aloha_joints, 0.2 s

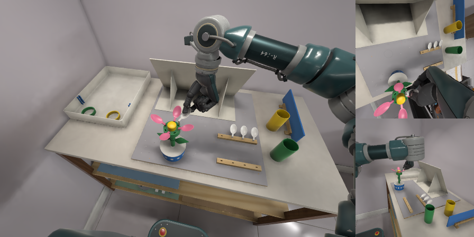R joints 99 24 -87 95 -70 99 -53, 441 46 233, -52 48 -71, 34 -64 -69, 0, tips 15 38 124, 17 53 125, 7 45 63, -10 43 56, -22 42 51. Torso joints 664. Base. Camera 129 14 580, 62 13 -78, 21 -98 0
[1.721, 0.417, -1.521, 1.667, -1.224, 1.733, -0.922, 0.00, 0.015, 0.038, 0.124, 0.017, 0.053, 0.125, 0.007, 0.045, 0.063, -0.010, 0.043, 0.056, -0.022, 0.042, 0.051, 0.664, 0.000, 0.000, 0.000]

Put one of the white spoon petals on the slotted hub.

[1.714, 0.408, -1.524, 1.642, -1.204, 1.745, -0.916, 0.00, 0.017, 0.048, 0.121, 0.019, 0.044, 0.122, 0.007, 0.045, 0.063, -0.010, 0.043, 0.056, -0.022, 0.042, 0.051, 0.664, 0.000, 0.000, 0.000]
